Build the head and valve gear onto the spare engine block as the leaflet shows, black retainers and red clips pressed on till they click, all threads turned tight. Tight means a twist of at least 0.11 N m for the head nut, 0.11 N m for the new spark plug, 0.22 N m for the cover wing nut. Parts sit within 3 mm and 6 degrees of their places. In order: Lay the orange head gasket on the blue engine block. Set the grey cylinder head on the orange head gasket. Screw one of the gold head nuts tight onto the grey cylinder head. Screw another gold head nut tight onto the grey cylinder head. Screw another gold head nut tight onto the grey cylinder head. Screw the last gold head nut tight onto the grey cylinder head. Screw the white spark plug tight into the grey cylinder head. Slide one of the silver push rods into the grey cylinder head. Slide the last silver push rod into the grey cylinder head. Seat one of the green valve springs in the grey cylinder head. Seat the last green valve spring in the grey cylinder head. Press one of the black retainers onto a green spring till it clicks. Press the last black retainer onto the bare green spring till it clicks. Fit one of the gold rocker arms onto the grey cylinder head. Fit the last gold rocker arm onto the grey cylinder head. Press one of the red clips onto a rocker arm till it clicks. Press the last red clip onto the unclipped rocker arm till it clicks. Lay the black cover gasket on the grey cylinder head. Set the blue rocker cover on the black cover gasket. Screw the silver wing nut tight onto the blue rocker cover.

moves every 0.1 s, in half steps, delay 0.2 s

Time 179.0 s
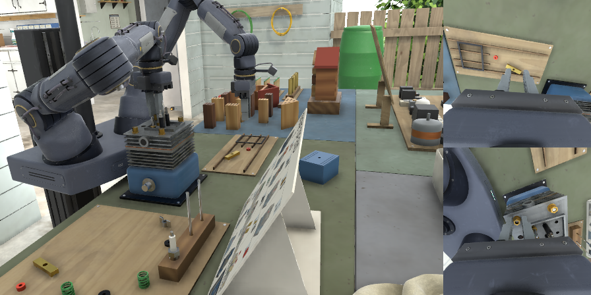C520 R447568510500600500584500446020e439521433 L516581538500600500474500403026e472480588

hold
hold
hold
hold
hold
R497498499499508498500
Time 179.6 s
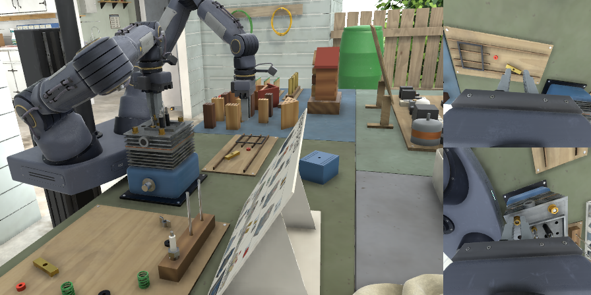C520 R447568510499600500584500446013e439521433 L516581538500600500474500403026e472480588

R497498499499544498500
R497498499500584500500e479466497
R497498499500604500500
R497498499500608500500
R497498499500610500500e469450504
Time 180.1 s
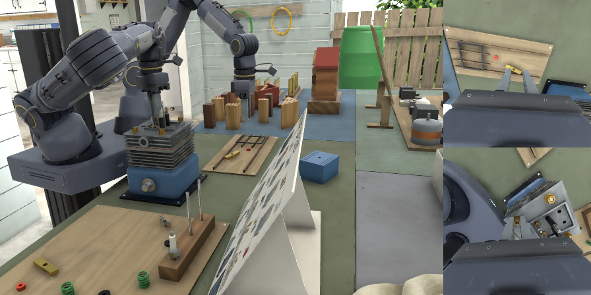C520 R447568510500600500549500413013e435515433 L516581538500600500474500403026e472480588

R498498501500610500500
R498498501500610500500
R498498501499608498500e466452513
R498498501497608499500
R498498501500608500500
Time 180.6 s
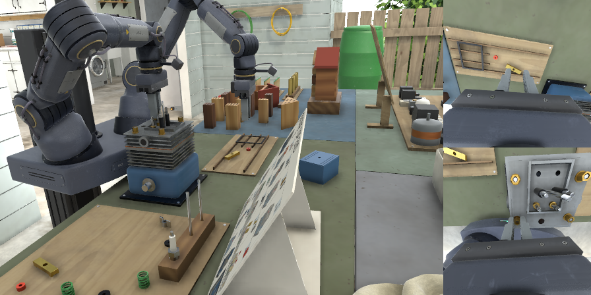C520 R447569510500600500454500411013e426501435 L515581538500600500474500403026e472480588

R498498501500608500500
R498498501500608500500e470458521
R498498501500608500500
R498498501500606500500
R498498501500610500500
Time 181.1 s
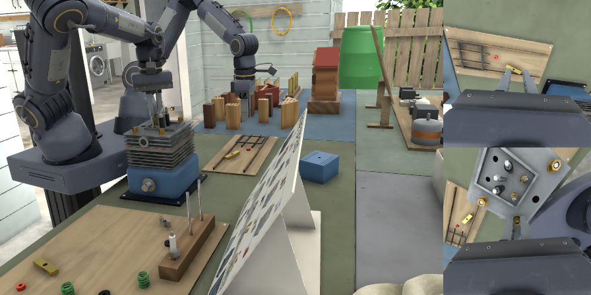C520 R447569510500600500401500488013e418489440 L515581538500600500474500403026e472480588

R498498501500608500500e473470528
R499498503499608498500
R498498501500608500500
R498498501500610500500
R500498500500610500500e480480524
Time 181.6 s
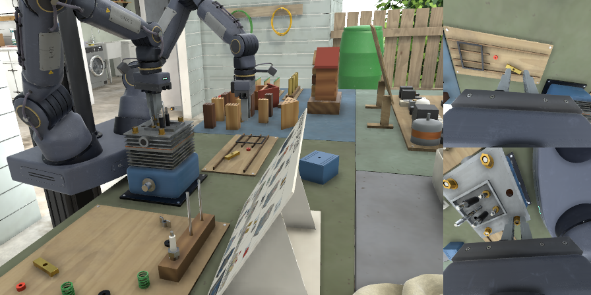C520 R447569510500600500435500576013e409480448 L515581538500600500474500403026e472480588

R500498500500606500500
R500498500499608498500
R500498500499610498500
R500498500500610500500
R500498500500610500500e488490521
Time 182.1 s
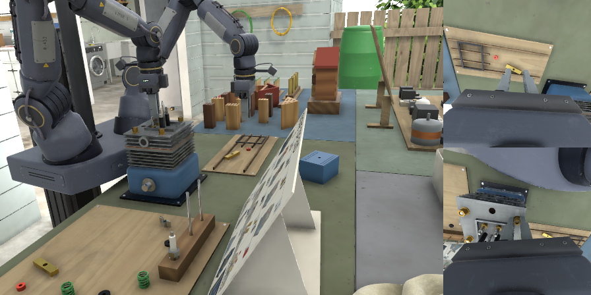C520 R447569510500600500527500596013e404475455 L515581538500600500474500403026e472480588

R500498500500610500500
R500498500499608498500
R499498498497608499500
R499498498498608501500
R499498498500610500500
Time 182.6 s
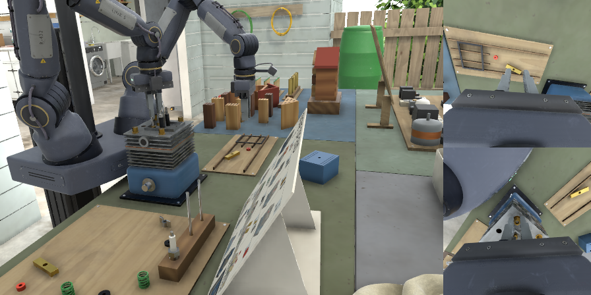C520 R447569510500600500595500531013e400472461 L515581538500600500474500403026e472480588

R499498498499608498500
R499498498499604498510e492494512
R497498499500566500507
hold
hold
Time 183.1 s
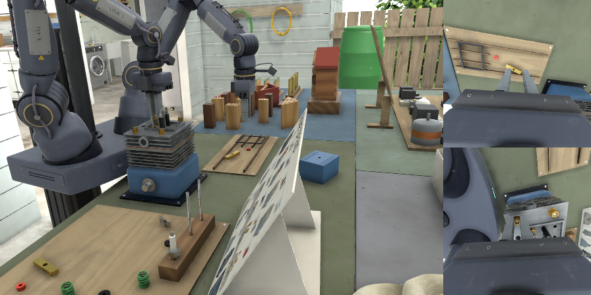C520 R447569510500600501585501447021e398470464 L516581538500600500474500403026e472480588

hold
hold
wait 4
R497502499
hold
hold
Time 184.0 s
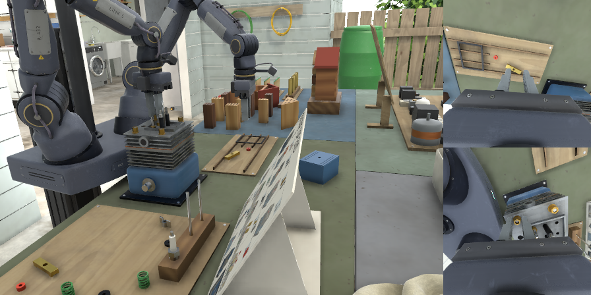C520 R447569510500600500584500446020e398470464 L515581538500600500474500403026e472480588

hold
R498498501499458498500
R498498501499414498500
R497498499500390500500
R497500499500392500500
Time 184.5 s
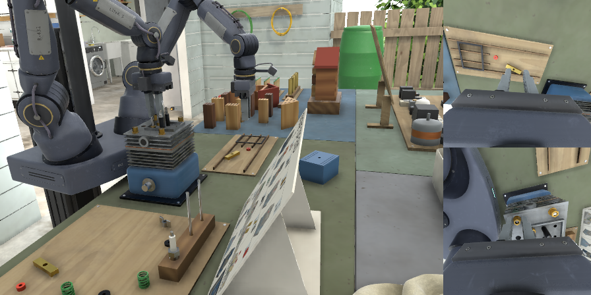C520 R447569510500600500596500473020e398470463 L515581539500600500474500403026e472480588

R497500499500390500500
R498498501500392500500e518512476
R498498501500390500500
R498500501500390500500
R497500499500392500500
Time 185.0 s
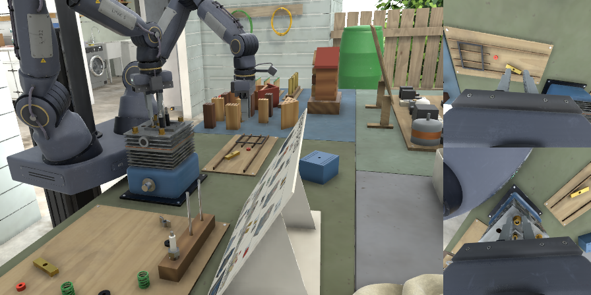C520 R447569510500600500576500565020e402473458 L516581538500600500474500403026e472480588

R497498499500392500500
R497498499500392500500e519520474
R498500501500392500500
R498500501500390500500
R498498501500392500500
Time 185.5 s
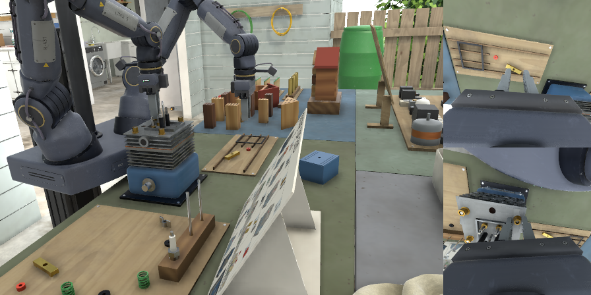C520 R447569510500600500488500599020e406477452 L515581538500600500474500403026e472480588

R498498501500392500500e526526470
R497500499500392500500
R497500499500390500500
R496500502500392500500e530532470
R498500501500392500500
